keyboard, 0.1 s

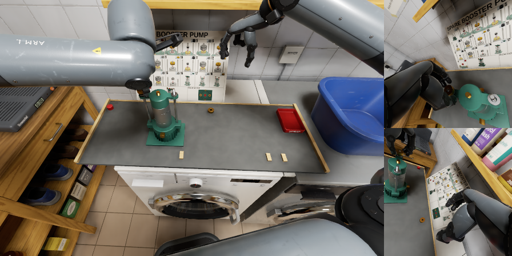R 139 270 498, 1 100 0, -74 1 68, 67, tips 16 5 124, 27 88 125, 6 89 125, -13 41 67. L -149 306 394, 0 100 0, 60 0 -80, 33, tips 17 -22 123, 26 -72 125, 6 -72 124, -13 -40 66. Base. Head -12 52. Camera 546, 0 78 62, 100 0 0

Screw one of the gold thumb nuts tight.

L> x5 thumb 0 -4 0 index 0 4 0 middle 0 4 0
